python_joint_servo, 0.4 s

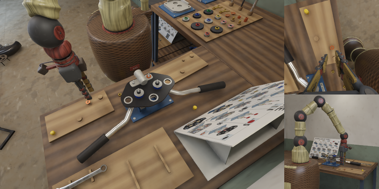R joints 40 1 39 107 1 33 -123, 369 -275 937, 0 2 -100, -99 13 0, 28. Torso joints 245. Camera 807 -197 1422, -54 20 -82, 43 90 -7
arm.servo_j([0.691, 0.019, 0.685, 1.875, 0.024, 0.571, -2.152])
arm.gripper.move(0.028)
torso.move(0.245)

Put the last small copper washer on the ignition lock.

arm.servo_j([0.729, 0.090, 0.719, 1.834, 0.003, 0.506, -2.191])
